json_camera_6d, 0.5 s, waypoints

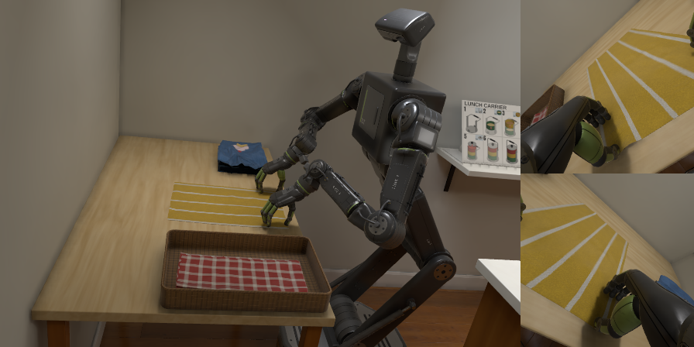R 35 63 1734, -15 91 38, -99 -11 -13, 46, tips 15 17 125, 21 77 126, 4 77 125, -13 78 122, -27 80 109. L 56 156 1518, -15 92 37, 99 11 13, 47, tips 14 -16 124, 21 -78 125, 4 -77 125, -13 -78 122, -28 -80 109. Base. Camera 722, 13 -92 -38
{"right": {"position": [0.035, 0.063, 1.734], "rotation": [0.076, 0.398, -0.914, -0.985, -0.110, -0.130], "gripper": 0.046, "thumb": [0.015, 0.017, 0.125], "index": [0.021, 0.077, 0.126], "middle": [0.004, 0.077, 0.125], "ring": [-0.013, 0.078, 0.122], "little": [-0.027, 0.080, 0.109]}, "left": {"position": [0.056, 0.156, 1.518], "rotation": [-0.078, -0.383, 0.920, 0.985, 0.110, 0.129], "gripper": 0.047, "thumb": [0.014, -0.016, 0.124], "index": [0.021, -0.078, 0.125], "middle": [0.004, -0.077, 0.125], "ring": [-0.013, -0.078, 0.122], "little": [-0.028, -0.080, 0.109]}, "base": [0.000, 0.000, 0.000]}

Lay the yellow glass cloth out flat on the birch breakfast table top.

{"right": {"position": [0.033, 0.065, 1.735], "rotation": [0.076, 0.399, -0.914, -0.985, -0.113, -0.131], "gripper": 0.028, "thumb": [0.015, 0.025, 0.125], "index": [0.021, 0.065, 0.126], "middle": [0.004, 0.068, 0.125], "ring": [-0.013, 0.068, 0.122], "little": [-0.027, 0.070, 0.109]}, "left": {"position": [0.056, 0.158, 1.519], "rotation": [-0.067, -0.382, 0.922, 0.985, 0.124, 0.122], "gripper": 0.033, "thumb": [0.015, -0.022, 0.124], "index": [0.021, -0.071, 0.125], "middle": [0.004, -0.069, 0.125], "ring": [-0.013, -0.068, 0.122], "little": [-0.028, -0.070, 0.109]}, "base": [0.000, 0.000, 0.000]}
